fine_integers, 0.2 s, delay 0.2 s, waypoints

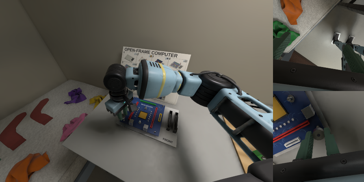R 477 7 75, -1 0 -100, -68 73 0, 24. L 358 460 102, -1 0 -100, 0 -100 0, 110. Base. Camera 220 -14 445, 74 -13 -66, -17 -99 0
47672,686,7499,11540,-29150,-2,2369,35784,46022,10243,31382,-4,-111,11000,0,0,0

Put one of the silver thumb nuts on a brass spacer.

47638,489,5299,11434,-29226,66,1779,35792,45974,10305,31408,6,0,11000,14,23,0
